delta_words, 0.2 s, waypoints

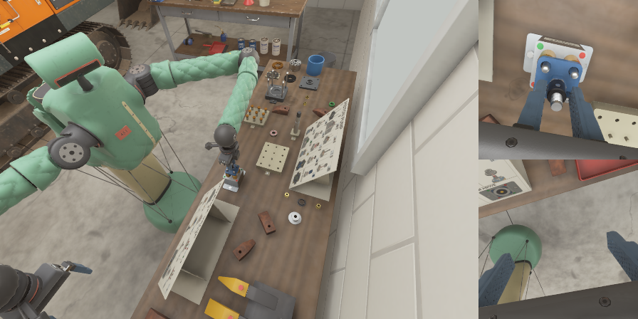R -500 625 19, 0 100 0, -42 0 -91, 110. L -105 836 535, 0 100 0, 38 0 92, 28. Base. Camera 984, -7 83 56, 100 8 0

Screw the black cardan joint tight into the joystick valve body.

R right 0 tipaway 0 L up 1 near 1 ccw 28
